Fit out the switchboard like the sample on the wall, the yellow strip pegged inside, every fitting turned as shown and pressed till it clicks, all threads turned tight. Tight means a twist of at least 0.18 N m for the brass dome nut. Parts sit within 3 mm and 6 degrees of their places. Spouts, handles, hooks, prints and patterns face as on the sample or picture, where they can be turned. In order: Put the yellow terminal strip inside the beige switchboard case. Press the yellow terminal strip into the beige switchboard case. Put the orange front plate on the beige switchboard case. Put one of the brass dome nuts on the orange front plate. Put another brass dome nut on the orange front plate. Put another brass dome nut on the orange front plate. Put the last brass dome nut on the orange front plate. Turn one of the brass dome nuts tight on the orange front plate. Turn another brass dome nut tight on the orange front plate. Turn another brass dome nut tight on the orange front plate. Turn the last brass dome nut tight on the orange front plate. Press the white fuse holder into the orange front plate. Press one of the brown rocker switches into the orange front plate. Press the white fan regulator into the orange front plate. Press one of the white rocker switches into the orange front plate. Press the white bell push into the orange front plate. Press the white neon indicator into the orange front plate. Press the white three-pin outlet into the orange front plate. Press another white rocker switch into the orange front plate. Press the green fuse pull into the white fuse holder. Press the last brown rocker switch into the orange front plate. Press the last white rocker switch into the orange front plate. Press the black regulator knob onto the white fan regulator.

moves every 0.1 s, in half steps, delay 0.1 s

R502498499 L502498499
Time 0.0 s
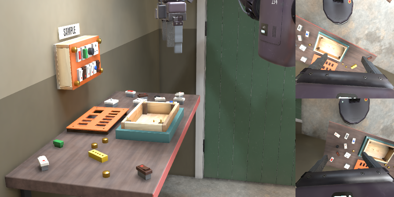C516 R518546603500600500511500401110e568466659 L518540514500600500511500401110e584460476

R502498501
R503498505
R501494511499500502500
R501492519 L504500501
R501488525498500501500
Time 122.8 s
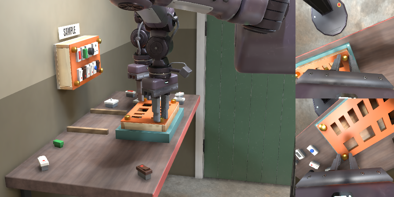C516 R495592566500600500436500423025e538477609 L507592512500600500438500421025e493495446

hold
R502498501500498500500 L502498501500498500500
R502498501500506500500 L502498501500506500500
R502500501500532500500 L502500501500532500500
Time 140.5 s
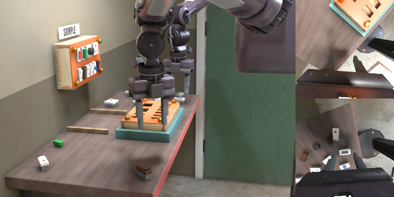C516 R528596600500600499590500457055e578497645 L500585480500600500592499540054e514490412

L491498441500390500500
L491500441498390499500
L491508441498388499500
L490520443500392500500
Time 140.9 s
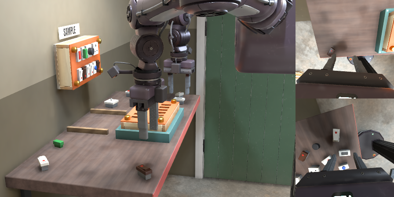C516 R528596600500600500591500459055e578497645 L498585467500600501530499595054e526498401

L490536449500402500500
L492546456498416499500
R502500501 L497540468498440501500
L499526481498464501500e506514495
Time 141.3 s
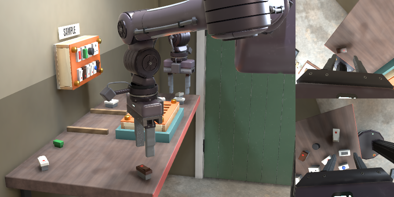C516 R528596600500600500591500459055e578497645 L495593455501600501457500590054e534506396

L500510492500484500500e499508498
Le496502499
hold
hold
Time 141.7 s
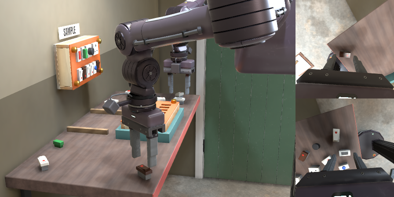C516 R528596600500600500591500459055e578497645 L495596453500600500442500582054e536508395

R502504501 L502498501499500502500
R502510501e496512501
R504520501e494520500 L502500501
R504526501e492518500
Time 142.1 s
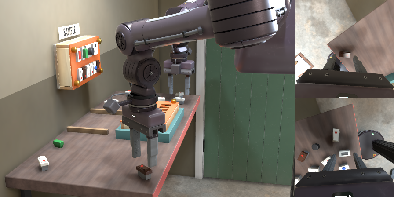C516 R528597600500600500591500459055e578498645 L495596453500600500442500582054e536508395

R502522501
R500512500 L502498501
R502504499
hold
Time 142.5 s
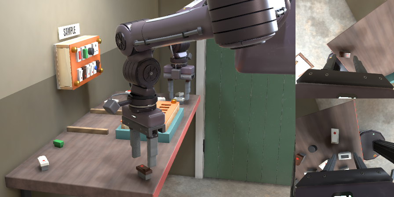C516 R528602600500600500591500459055e577501645 L495597453500600500442500582054e536509395

hold
R502500501500500500460
R502500501500500500460
R502500501500500500460
hold
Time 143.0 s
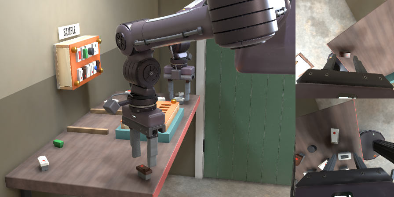C516 R528602600500600500591500459055e577501645 L495596453500600500442500582054e536509395

hold
R502498499500500500460
R502498499500500500490
R502498501500500500490
R502500501500500500490
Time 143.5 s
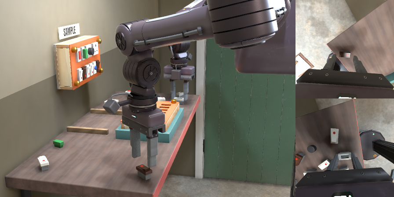C516 R528602600501600500591499458039e577501645 L495596453500600500442500582054e536509395

hold
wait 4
R497486491
R489470476499498502500
R475448451499496502500
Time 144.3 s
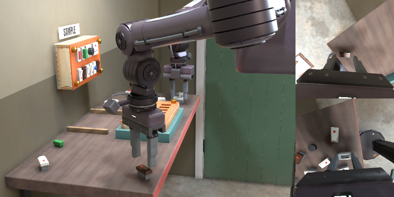C516 R528600598500600500591499459039e576500645 L495596453500600500442500582054e536509395

R462432430500496500500
R453436413502494499500
R448450401501494498500e399456438
R446470396500494500500
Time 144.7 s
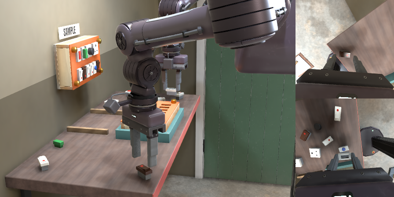C516 R519587582500600501593500462039e562494639 L495596453500600500442500582054e536509395

R446488396499492502500
R447498398498492501500
R447500398498494499500e422500412
R447500398500494500500e430500406
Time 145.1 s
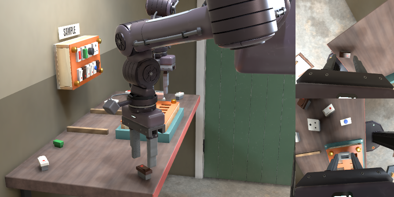C516 R506585559501600500594499467039e541490622 L495597453500600500442500582054e536509395

R446498400499492502500e441502403
R452498410499494502500
R462498426499496502500
R474498448498496501500
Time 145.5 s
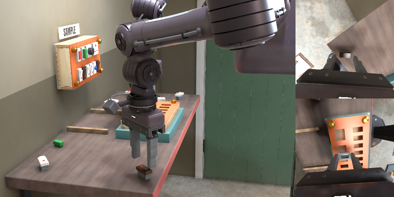C516 R494585537501600501596499472039e528490601 L495597452500600500442500582054e536509395

R486498471
R495498490500498500500
hold
hold
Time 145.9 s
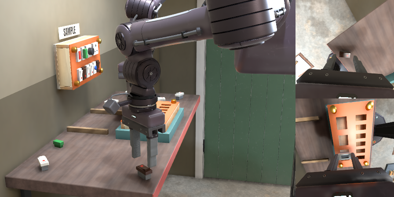C516 R491585532501600500596499474039e524491593 L495596453500600500442500582054e536508395

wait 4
R503500503
hold
hold
hold
R503502503 L502502501
R503508503 L501510502500498500500
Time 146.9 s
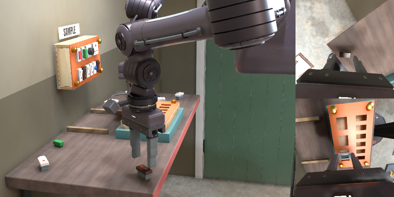C516 R491585532501600500596499474039e525491593 L495597453500600500442500582054e536509395

R502512501 L501518502
R502514501 L502524501
R504512501 L502520501
R504510501 L504512501500500500460
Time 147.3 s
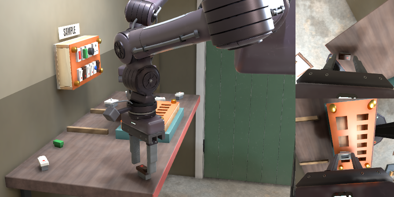C516 R491588532501600500596499474039e524492592 L495601453500600500441500581054e534508396

R504508501 L504504501500500500460
R501506502 L504500501500500500460
hold
L502498501500500500460
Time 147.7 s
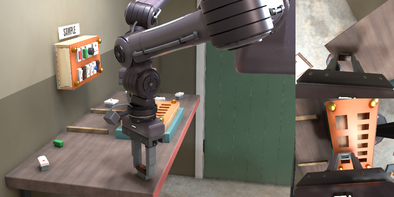C516 R491590532501600500596499474039e524494592 L495602453500600500441500581040e534509396

L501498502500500500490
L501498502499500502490
L502498501499500502490
L504498501500500500500
hold
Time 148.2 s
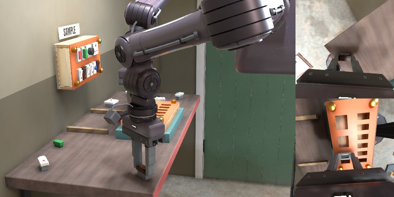C516 R491590532501600500596499474039e524494592 L495602453500600500441500581039e534509396

hold
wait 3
L501498502
hold
L503498503
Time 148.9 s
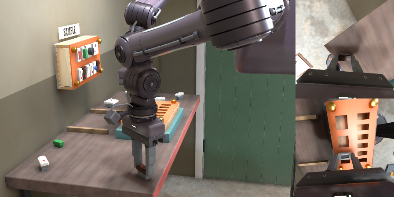C516 R491590532501600500596499474039e524494592 L495602453500600500442500581039e534509396

hold
hold
R503506503
R503510503
R503516503
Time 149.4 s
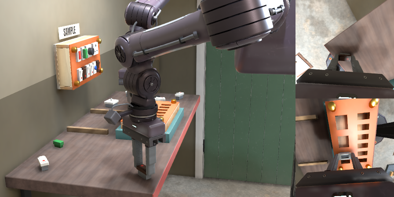C516 R491590532501600500596499474039e524494592 L495602453500600500442500581039e534509396

R503526503
R503530503500500500500
R503532503
R503536503
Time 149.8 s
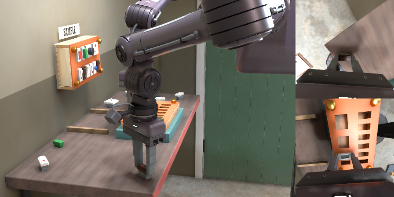C516 R491592532500600500596500473039e523495592 L495602453500600500442500581039e534508396

R503536503
hold
hold
R499500502500500500500
hold
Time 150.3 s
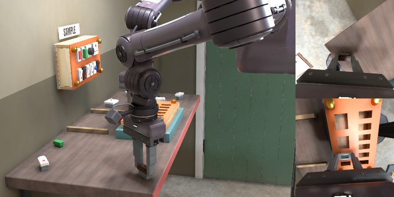C516 R491593532500600500596500473039e523496592 L495602453500600500442500581039e533508396

hold
hold
hold
R500500500500500500510
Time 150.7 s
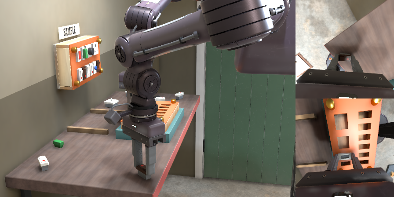C516 R491593532500600500596500474039e523496592 L495602453500600500441500581039e534509396

R500500500500500500509
hold
L502500501
hold
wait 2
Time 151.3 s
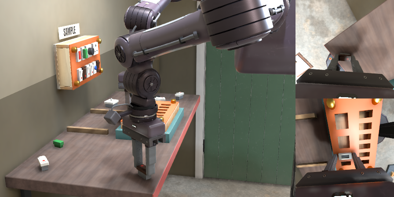C516 R490593532500600500596500474048e523496592 L495602453500600500442500581039e534509396

hold
hold
hold
R501488502 L505488512500510500500
R502476507 L505472525500522500500
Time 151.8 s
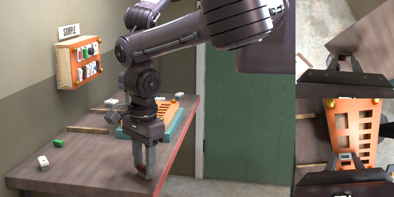C516 R490593532500600500596500474048e523496592 L495602453500600500442500582039e534509396

R507466525499502502500 L508450544500540500500
R511464547500504500506 L510432564500558500500
R511476576500504500500 L515430584500576500500
R507492600499506502500e534488573 L516438594500588500500e426446557
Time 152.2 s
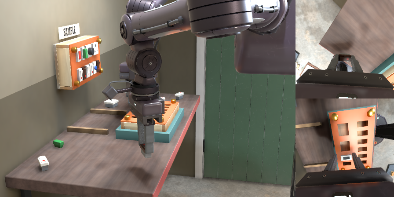C516 R491586539500600500596500472048e526492598 L496591464500600500475500597039e528505399

R499500615499508502500e541488573 L516458599500592500500e422444571
R492500617500508500500e542496569 L514480598500592500500e424454579
R484500610502508501500e538502555 L517494597500592500500e428464587
R471498602501508502500e532502541 L517498597502592501500e436472594
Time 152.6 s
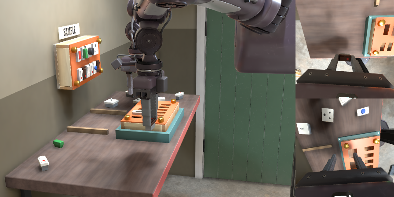C516 R490586564499600500594501466054e535490615 L500583486500600500545500589039e511493414

R459498594501508502500e520502525 L517498597502592499500e445476600
R449500587501508502500e507504511 L517498597501592498500
R437510579501508502500e490512493 L516498594500592500500
R429522570502508501500e475520478 L516500593502590501500
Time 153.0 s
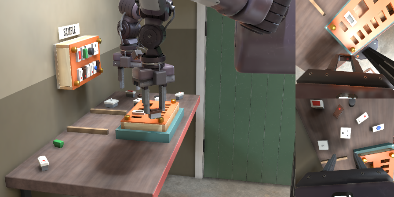C516 R480586584497600501592503461054e540490621 L503583507501600499592500538039e499487437

R429536554502508501500e464532466 L513500583502580501500
R435544541501506502500e460536459 L511502568502568501500
R453536525501504502500 L509506547502548501500
R471522512 L507510527500528500500
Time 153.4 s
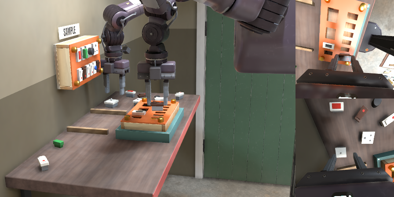C516 R464594597498600501590503456054e534496616 L505584525500600500598500482039e494484457

R487510502 L505506510500512500500
hold
hold
hold
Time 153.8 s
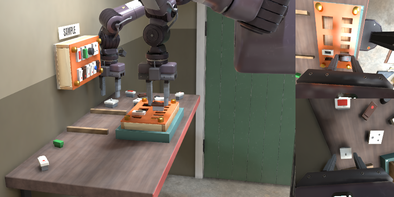C516 R461597598497600502589503456054e532499612 L506585527500600500596500473039e494484461

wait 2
R503498497500502500500 L501500498
L501500496
L501500496
hold
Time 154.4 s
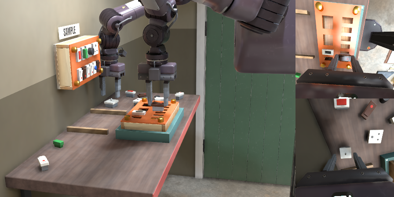C516 R461596597497600502589504455054e532499612 L506585527500600500596500473039e494484461

hold
R505504497500498500500 L502504501
R507510498 L502508501
R506518500 L502512501
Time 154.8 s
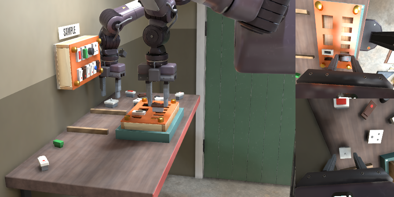C516 R462597597497600502590503456054e532499612 L506586527500600500596499474039e494485461

R504522499 L502514501
R502518499 L502512501
R502512499500500500460 L502510499
R502506499500500500460 L502508499
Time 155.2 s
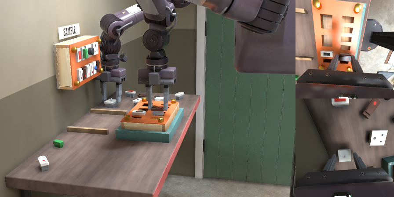C516 R462602597497600502589503455054e531501613 L506589527500600500596500473039e493486462

R502500499500500500460 L502506499
hold
R502498499499500502460 L502502501
R502498499499500502460
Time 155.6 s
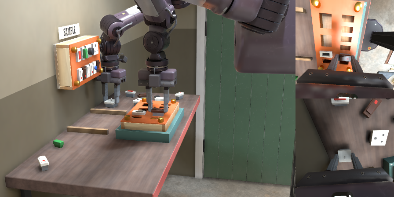C516 R462602597497600502590503456040e531502612 L506590527500600500596500473039e493487463

hold
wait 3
L502504501
L502508501
L502516501
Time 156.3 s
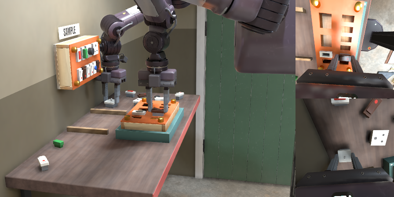C516 R462602597496600501589504456039e531502613 L506590527500600499596500473039e493487463

L502522501
L502526501
L502530499
R502500501 L502530499
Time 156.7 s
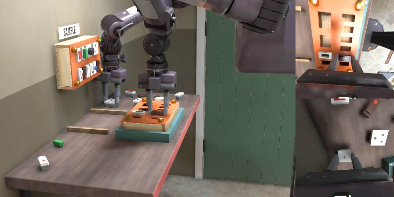C516 R462602597496600501589504455039e531502613 L506592527500600499596500474039e492489464

L502530499
L502532499
hold
hold
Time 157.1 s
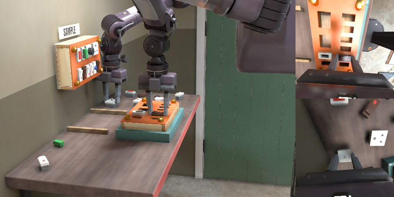C516 R463602597496600501589504456039e531502613 L506593527500600500596500474039e492489464

L502516499
L502504499501500498510
L502502499
hold
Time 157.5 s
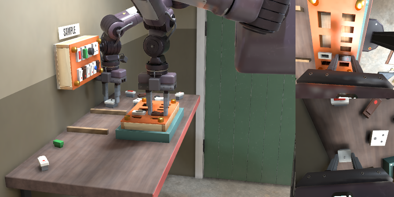C516 R462602597497600501589503455039e531502612 L506593527500600500596500474039e492489463

hold
hold
hold
L504498499
hold
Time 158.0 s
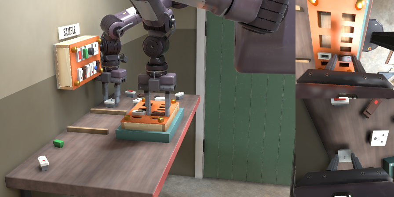C516 R462602597496600501589504455039e531502613 L506593527501600500596499474049e492490463

hold
hold
R514488494500498500500 L501486498
R527474487 L497474497500496500500
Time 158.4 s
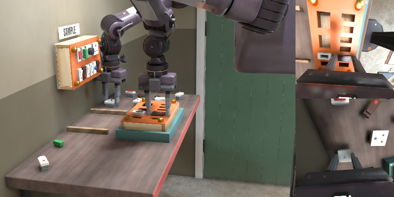C516 R462602597497600501590504456039e531502613 L506593527501600500596499473049e492489463

R548452479500496500500 L487466488502486501500
R567438466501494498500 L473466473504472501505
R578432450500492500500e532456526 L449478455506454502500
R582436437500492500500 L429492439506438500500
